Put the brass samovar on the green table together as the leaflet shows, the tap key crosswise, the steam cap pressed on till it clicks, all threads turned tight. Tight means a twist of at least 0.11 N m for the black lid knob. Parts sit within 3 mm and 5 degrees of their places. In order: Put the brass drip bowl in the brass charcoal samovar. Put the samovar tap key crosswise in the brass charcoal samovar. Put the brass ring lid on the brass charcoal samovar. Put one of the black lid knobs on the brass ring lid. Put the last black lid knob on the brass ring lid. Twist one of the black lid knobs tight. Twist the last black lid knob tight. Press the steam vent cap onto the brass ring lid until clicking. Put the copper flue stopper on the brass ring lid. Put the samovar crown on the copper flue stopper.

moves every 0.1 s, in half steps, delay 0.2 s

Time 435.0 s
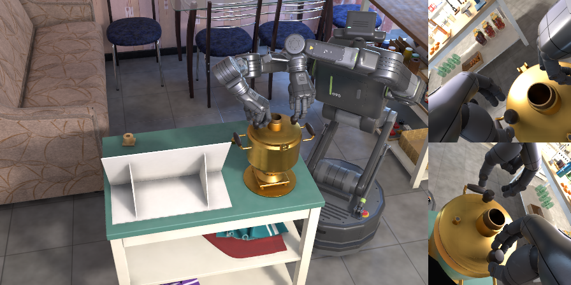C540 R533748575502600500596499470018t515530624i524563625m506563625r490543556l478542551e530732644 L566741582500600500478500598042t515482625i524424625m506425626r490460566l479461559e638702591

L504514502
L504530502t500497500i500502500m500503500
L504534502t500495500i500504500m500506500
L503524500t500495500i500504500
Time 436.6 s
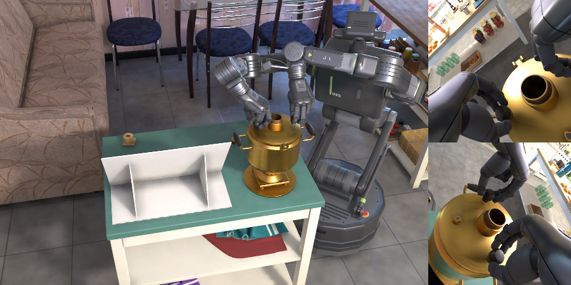C540 R533748575502600500596499470018t515530624i524562625m506563625r490543556l478542551e530732644 L567748582500600500478500598019t515470625i524436626m506437625r490460565l479461559e638705588

R503500500500502500500 Ll500500498
R503500500500504500500 L503496500498504501500i499507498r500500497l500500498
R504500502500514500500t503519494 L503496500498514501500r500500497l500500498
R503500503502544499500 L502496499501544502500
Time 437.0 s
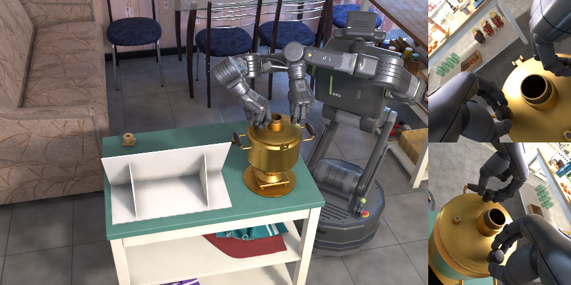C540 R533748575502600500595498470018t515530624i524563625m506563625r490543556l478542551e529732644 L567748582500600500478500598018t515470624i524436625m506438625r490460561l479460555e638705588

R501500502503578500500e444516574 L502498499501578502500t501485496r500499498l500499498e558500450
R503500500503602500500 L503498500500600500500t501484495i498508498m500508497l500499498
R504500502501612502500 L503496503500610500500t501482495m500509497r499499498e577524433
R504500502500616500500 L501498502501614502500r499499499l500499499
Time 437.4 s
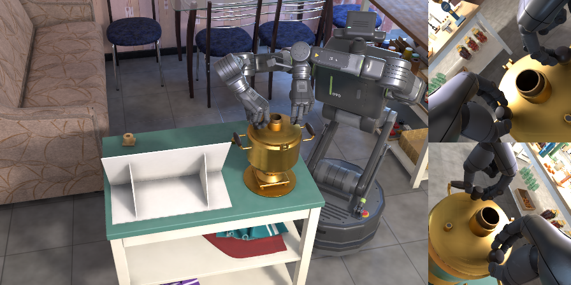C540 R533748575502600501582499443018t514530624i524563625m506563625r490543556l478542551e523735652 L567748582500600500509500600018t516470624i524437625m506438625r491460558l479460553e645704583

R504500502500612500500e486472553 L501498502501612502500
R504500502500612500500 L501498502500612500500t501482494i499509497r500498499
R504500502500610500500 L503498503500610500500t501480493i499510497m500510496
R501500502503612500500e523452484 L504498502501610502500t501479493e510570461
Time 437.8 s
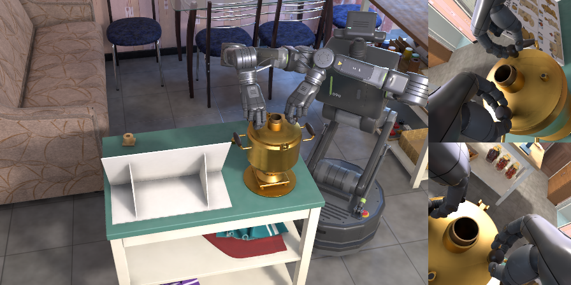C540 R533748575502600501516501401018t514530624i524562625m506563625r490543556l478542551e516732668 L567748582500600500578500563018t516470625i524436626m506438626r490459557l478458551e659712569

R501500502503608500500 L503498503501606502500m500511496
R501500502501582502500 L503498503500580503500
R501500502500546503500t504516495i498492498m500492497 L503498503500546500500t501482494i498509497m500509496
R501500502500516503500t502507498i499497499m500497499 L503498503500514500500t501492498i499503499m500504498
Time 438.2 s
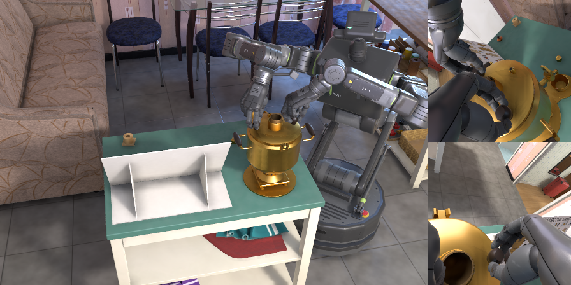C540 R533748575503600501442502418018t514530624i524562625m506563625r490543556l478542551e520723666 L567748582500600500600500490017t516469624i524437625m506438626r490457556l478458551e662726561

R503502500501494504500t500499500i500501500m500501500 L503498500500494500500t500501500i500499500m499500500
R503502500503458503500i500501500 L503498500499458498500t500501500m500499500
R503502500501422502500t500499500i500502500m500502500e474530531 L503498500499422498500t500501500i500498500m500498500e523448512
R501500502499400498500t500498500i500502500m500502500 L503498500500400500500t500502500i500498500m500498500
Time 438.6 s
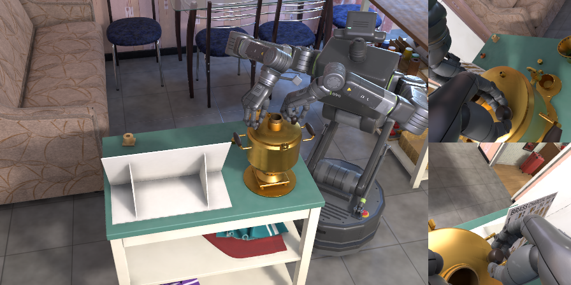C540 R533748574501600500429500430020t515528624i524563625m506563625r490543556l478542551e522721664 L566748582499600501596501473019t515471625i524436626m506437626r490457556l478458551e660729560

R501496504499394498500t500496500i500504500m500504500 L503498500500394500500t501504500i500496500m500495500
R501498502499388498500t500497500 L500498500500388500500t500505500i500495500m500495500r500500503l500500503
R500496500499386498500m500503500r500500501 L500498500500386500500t500503500i500497500r500501504l501502505e453432559
R500498500499388498500i500502500r500498503l500500503 L502498499500388500500r500502507l500501503
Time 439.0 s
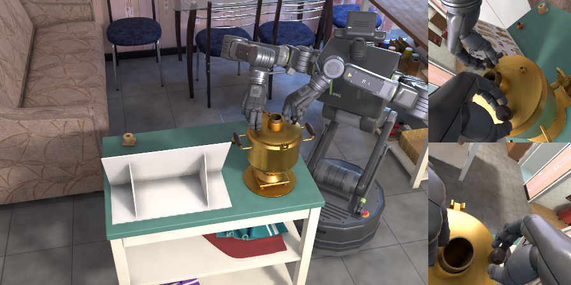C540 R534749575500600501484501401025t514526624i524566625m506567625r490543556l478542551e517728669 L567748582500600500594500535025t515473625i524433626m506434626r490457556l478458551e663718564

R503496500497386500500t501501500i500501500m501500500r500498506l500498505e526514430 L503496500499386498500t500497500i499502500m500502500l500502505
R504498499497388500500t501505500i500496500m500495500r500498509l501497508 L503496500499388498500t500494500i499506500m500506500r500501505l500501504
R504496499498394501500i500496500m500495500 L504496502499394498500e419486571
R506500501500414500500t500504500i500496500m500496500 L504498502500412500500t500496499i500501500m500502499
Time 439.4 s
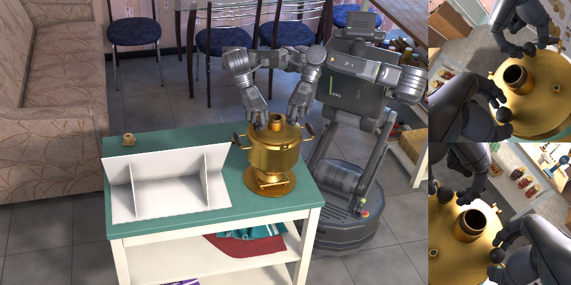C540 R533749575500600501561500421030t515524624i524569625m506569625r490541559l478541554e518735660 L566748582499600501539500592031t515476625i524430626m506431626r490459563l478460556e652706577

R506496501500454500500t500504499i499499500m500499499l500501500 L504498502500452500500i500500499m500500499
R504498502501500502500t501511497i499497499m500496498r500500498l500501498 L503500500500500500500t500497500i500502500m500501500
R503496503501548504500t501518495i499494498m500493497r500500497l501500497 L503498500499550498500t501497500i500502500m500502500
R503496503501584502500t501518495i499493498m500491497r500500497l501500497e443510579 L504498502499584498500t501490497i500505499m500505498r500500499l501500499e559502449
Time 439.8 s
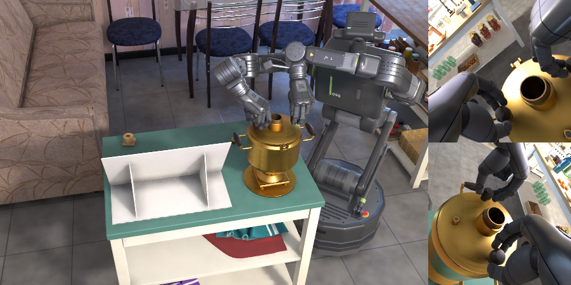C540 R534749574502600500595498468021t515528624i524564625m506565625r490540566l479539560e528733645 L566748582499600500481500598023t515472624i523434625m506435625r490459566l478461559e639704588

R503496503500606500500i499492498m499490497r500500497 L504498502500604500500t501485495i499507498m500507497r500500497l501500497
R503496500500614500500t502516495r500500497l500500498 L504498502500612500500t499489497i499505499m500506498e578528428
R503498500498614501500t502513496i499493498m500491497r500500497l500500498 L504498499500614500500t498492498i499504499m500505498r500500497l501500497
R503496500498612501500t502511497i499495499m500494498r500500497l500500498 L504498499500612500500i500503499r500500497
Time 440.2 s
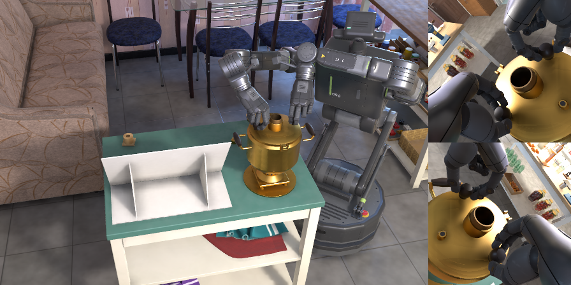C540 R533749575500600501567501426018t515531624i524564625m506565625r490540563l479540556e519734659 L566748582500600500531500595019t517470624i524437625m506436625r490459564l479461558e650705579

R501498502498612501500t501508498i499497499m500495498r500500497l500501498e502460524 L503498500501612502500t498494498i500502499m500504498l500499498e547564444
R500498500500610500500t500506498i499498499m500496498l500501498 L503498500501610502500t498495499m500503499r500500497l500500498
R500496500500610500500t500505499m500497499r499501498l500501498 L502496499501610502500i500501500l500499498
R500496500500604500500t499504499l500501499e535452461 L502496499501604502500t498493498i499503499m500505498r500499498l500499498
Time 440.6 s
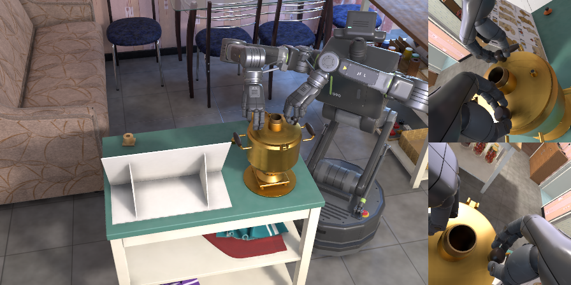C540 R534749575500600500492501400018t516531624i524564625m506564625r491540559l479540554e516729669 L567748582500600499590500543019t516470624i524437625m506436625r490460561l479460555e662715566

R501496502500574503500t500509498i499496500m500495499r500502499 L502498499501574502500t498492498r500499498
R501496502500538503500t500508498m500496499r500501500 L500498500501538502500t498494499i500502500m500503499
R501498502500510500500t501503499i500499499m500499499 L500496500500510500500t499498500i500501500m500501500r500501500
R501498502502488499500t500499500i500501499m500501500r500499500 L500496500500488500500t500501500i500499500m500499500r500501501l500501501
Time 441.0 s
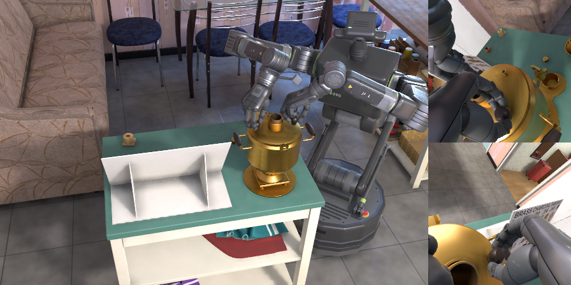C540 R534749574500600500431500428019t515530624i523564625m506564625r490541557l478541552e522720664 L567748582499600500597500476019t516470624i524437625m506436625r490459558l479459552e661728561

R501498502502452499500t500499500i500502500m500502500r500499500 L501498502500452500500t500501500i500498500m500498500
R503498503500418500500t500498500i500502500m500503500 L501498502500418500500t500502500i500497500m500498500
R503498503499396498500t500498500i500503500m500503500e470544532 L503498503500398500500t500502500i500497500m500497500e509432526
R501498502499390498500t500497500i500503500m500503500 L500496503501392502500t500504500i500497500m500497500r500500501
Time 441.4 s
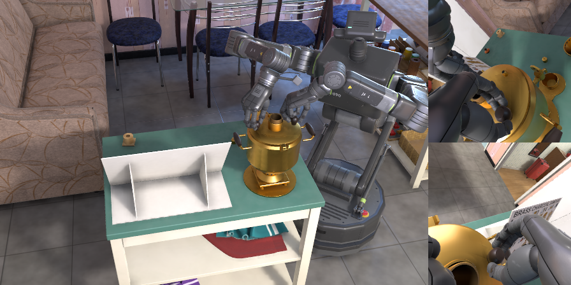C540 R534749574500600501438501422022t516528624i524565625m506565625r490541557l478541552e521721665 L567748582500600500599500485023t516472625i524435625m506434625r491460558l478460553e662727561

R501496502499388498500t500497500r500500501l500499501 L501496502501388502500i500497500r500500503l500500503e469428551
R503498500499388498500m500502500r500499503l500500502 L501498502501388502500t499502500r500500504
R502498499499386498500r500500505l500498505 L502498499500386500500m500499500r500501503e433444570
R503498500499386498500t500502500m500498500r500500508l501498507 L501498502500386500500t499497500i500501500m500502500r499500505l501501504
